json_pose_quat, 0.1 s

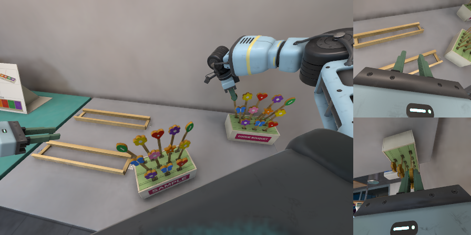R 487 -484 217, -25 -48 -84, 87 -49 2, 9. L 531 276 217, 43 -69 -59, -87 -48 -8, 32. Base. Head -21 43. Camera 97 -30 575, 68 -26 -69, -36 -93 0
{"right": {"position": [0.487, -0.484, 0.217], "rotation": [0.151, 0.830, 0.482, -0.238], "gripper": 0.009}, "left": {"position": [0.531, 0.276, 0.217], "rotation": [0.201, 0.758, -0.470, 0.407], "gripper": 0.032}, "base": [0.000, 0.000, 0.000], "head": [-0.371, 0.759]}

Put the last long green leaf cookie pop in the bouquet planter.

{"right": {"gripper": 0.034}}
